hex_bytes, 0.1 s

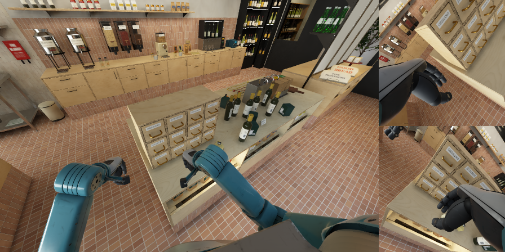R 3 486 283, 0 100 0, -41 0 91, 26, tips 15 26 124, 21 68 125, 4 68 125. L -267 484 248, 0 100 0, 27 0 -96, 27, tips 15 -26 124, 21 -68 125, 4 -68 125. Base. Camera 778, 0 65 76, 100 0 0

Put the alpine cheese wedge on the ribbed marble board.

800800800800800800B95800800800800800800800800800800800800800800800B8280080080080080080080080080083A68380D
